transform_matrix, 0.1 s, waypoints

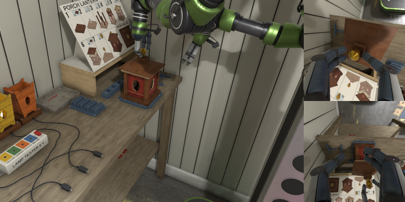R 357 -273 216, 34 5 -94, -15 99 0, 46, tips 0 -32 146, 12 31 146, -12 31 147. L 537 -191 241, 3 -38 -93, -6 92 -38, 38, tips 0 28 145, 12 -27 146, -12 -27 147. Base. Camera 71 751 668, 33 -77 -55, -90 -43 6
right matrix: -0.930 -0.146 0.338 0.357 -0.136 0.989 0.054 -0.273 -0.342 0.004 -0.940 0.216; gripper: 0.046; thumb: 0.000 -0.032 0.146; index: 0.012 0.031 0.146; middle: -0.012 0.031 0.147
left matrix: -0.998 -0.058 0.030 0.537 -0.065 0.923 -0.379 -0.191 -0.005 -0.380 -0.925 0.241; gripper: 0.038; thumb: 0.000 0.028 0.145; index: 0.012 -0.027 0.146; middle: -0.012 -0.027 0.147
base: 0.000 0.000 0.000

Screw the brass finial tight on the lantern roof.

right matrix: -0.930 -0.146 0.338 0.357 -0.136 0.989 0.054 -0.273 -0.343 0.004 -0.939 0.216; index: 0.012 0.030 0.146; middle: -0.012 0.030 0.147
left matrix: -0.484 -0.811 0.330 0.535 -0.875 0.448 -0.183 -0.192 0.000 -0.377 -0.926 0.241; thumb: 0.000 0.029 0.145; index: 0.012 -0.026 0.146; middle: -0.012 -0.028 0.146
